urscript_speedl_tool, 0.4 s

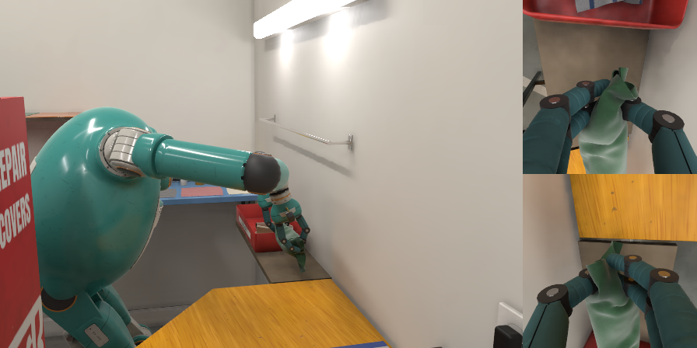R 104 470 1400, 32 95 7, -93 32 -19, 0, tips 0 -8 146, 12 5 146, -12 5 147. L 66 471 1579, 31 95 6, 93 -32 20, 0, tips 0 8 146, 12 -6 147, -12 -6 146. Base. Camera 1276, 0 18 98, 100 0 0

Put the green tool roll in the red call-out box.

speedl(in_tool([-0.001, -0.020, -0.058, 0.23, 0.00, 0.02]), a=5) # right
rq_move(255) # right
set_thumb([0.000, 0.000, 0.000]) # right
set_index([0.000, 0.000, 0.000]) # right
set_middle([0.000, 0.000, 0.000]) # right
speedl(in_tool([0.001, 0.023, -0.058, -0.21, -0.01, 0.01]), a=5) # left
rq_move(255) # left
set_thumb([0.000, 0.000, 0.000]) # left
set_index([0.000, 0.000, 0.000]) # left
set_middle([0.000, 0.000, 0.000]) # left
set_base([0.000, 0.000, 0.000])
